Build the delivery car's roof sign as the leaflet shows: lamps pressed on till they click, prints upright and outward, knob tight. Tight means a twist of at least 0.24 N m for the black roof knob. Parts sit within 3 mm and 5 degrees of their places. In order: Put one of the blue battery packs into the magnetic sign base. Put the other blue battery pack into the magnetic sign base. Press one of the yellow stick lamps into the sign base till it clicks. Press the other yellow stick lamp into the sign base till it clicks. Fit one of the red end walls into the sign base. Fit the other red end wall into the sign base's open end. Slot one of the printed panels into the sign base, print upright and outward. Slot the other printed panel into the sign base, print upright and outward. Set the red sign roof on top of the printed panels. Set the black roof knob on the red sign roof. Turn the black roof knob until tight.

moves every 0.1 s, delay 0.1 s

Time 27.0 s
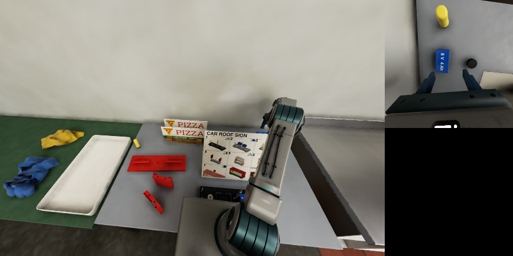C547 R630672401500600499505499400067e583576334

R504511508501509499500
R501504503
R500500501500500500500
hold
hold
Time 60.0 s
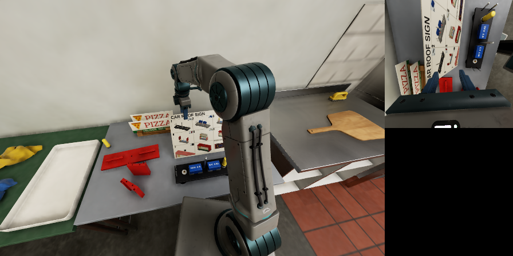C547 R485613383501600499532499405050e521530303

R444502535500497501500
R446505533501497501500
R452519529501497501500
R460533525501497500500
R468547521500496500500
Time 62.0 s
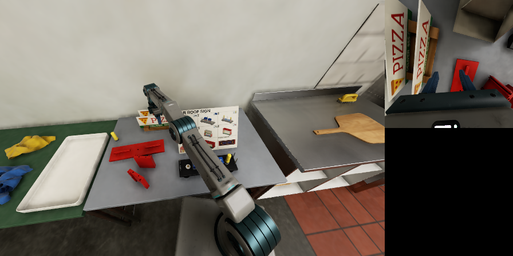C547 R441651409500600499544499410050e491593338

R499499498 B443496566
B438496571
B435495574
R500499499 B434495575
B435495573
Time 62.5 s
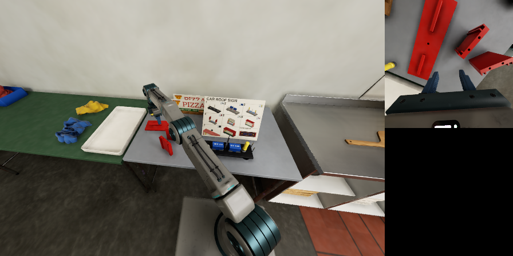C547 R441651409500600499544499410050e492593341

B439496567
B445497561
R502500502 B452497553
B461498544
B472499531
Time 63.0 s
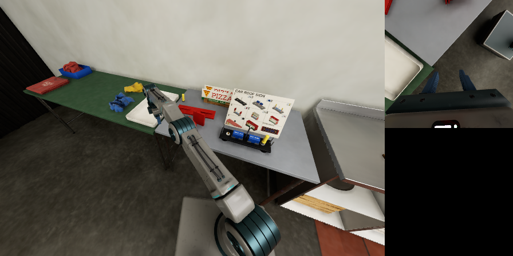C547 R441651410500600500544499410050e491593339

R502501502 B485499516
R504501503 B497499505
B511499505
B525500511
B538500522
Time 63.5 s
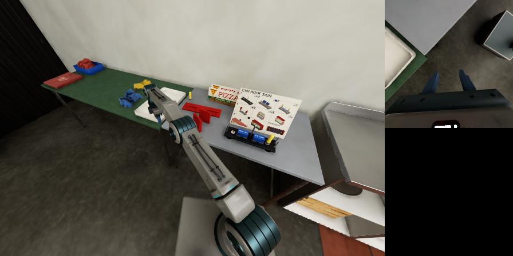C547 R441650410500600500544500410050e489592335

R498501501500500500500 B548501528
B556501530
B561502531
R501501500 B562502530
B559502529
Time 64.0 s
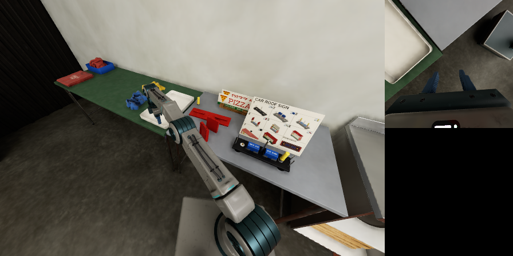C547 R441651409500600500544500410050e489592335

B553502525
B545501521
B533501515
R501499500 B519501508
B509501501
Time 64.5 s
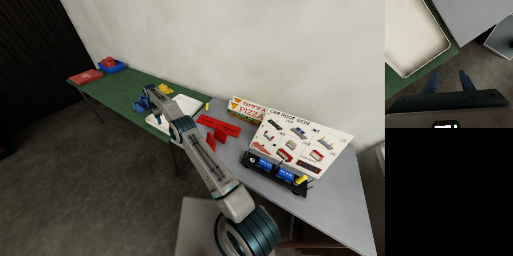C547 R441651409500600499544499410050e489592334

B511501487
B522500471
R503502504 B537499454
B549498443
B557497436
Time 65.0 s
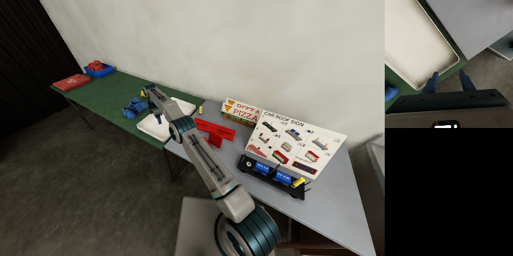C547 R442651410500600500544500410050e487592332

R501500500 B561497432
B561496431
R501499500 B559496434
B553497441
B544498454
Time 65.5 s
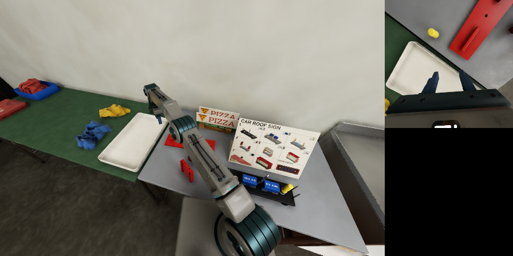C547 R442651410500600500544500410050e487592331

R499499498 B531499466
B517499481
R499498497
R498498497
R498499498
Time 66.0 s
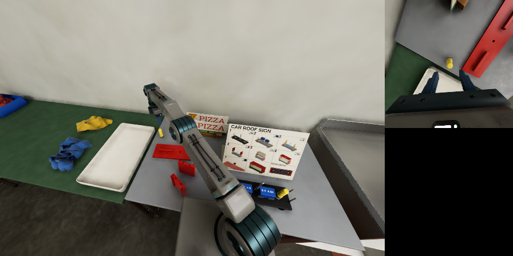C547 R441651410500600499544500410050e489592336

hold
hold
hold
hold
hold
R500507500
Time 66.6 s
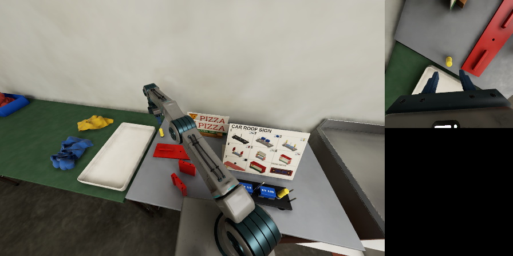C547 R441651410500600500544500410050e489592336

R500515500
R500525500
R500530500
R500528500
R500519501
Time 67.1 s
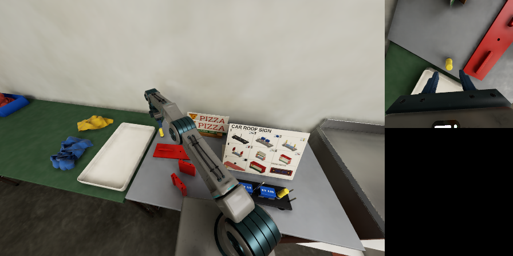C547 R441660409500600500544499410050e489594336

R500509500
hold
hold
hold
R499509499
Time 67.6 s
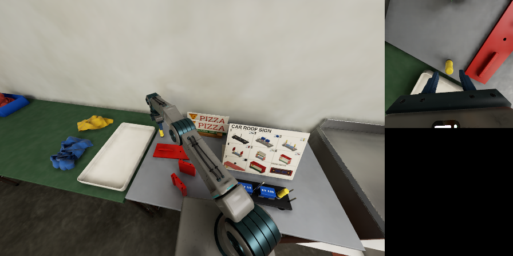C547 R441666410500600500544500410050e488596336

R498518498
R498525499
R499526500
R500522500
R500514500
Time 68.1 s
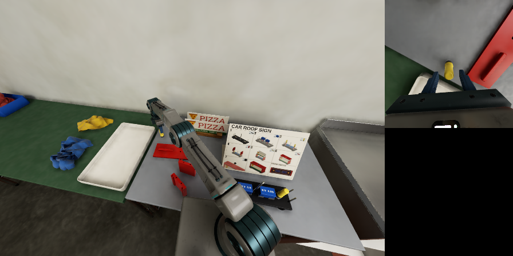C547 R440675409500600499544499410050e488601337

R501507499
hold
R500499501
R500499501500500500460
R500500500500500500460
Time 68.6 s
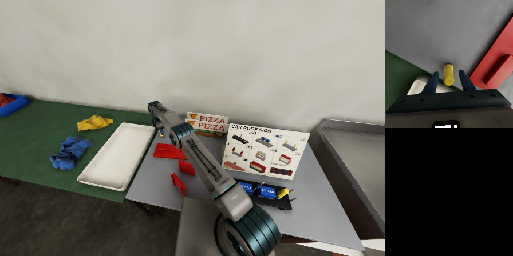C547 R440679409500600500544500410050e488603337

R500500499500500500461
hold
R500500500
hold
hold
R502493499
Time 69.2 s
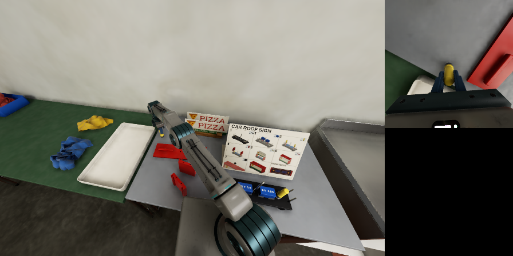C547 R440679409500600500544500410022e488603337

R505486497500499500500
R514481491500498500500
R524481484500498500500
R533482478500497500500
R542486471499496500500
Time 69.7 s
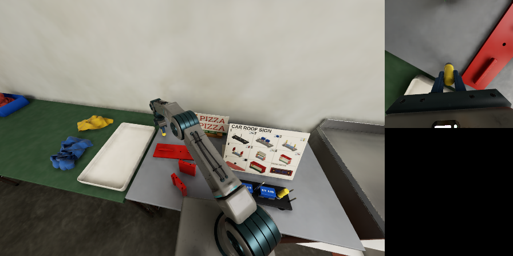C547 R450671403500600500547500412022e493578334

R549490466499495500500
R553491464499495500500
R554491463499495499500
R554491463499495499500
R553491463499495499500
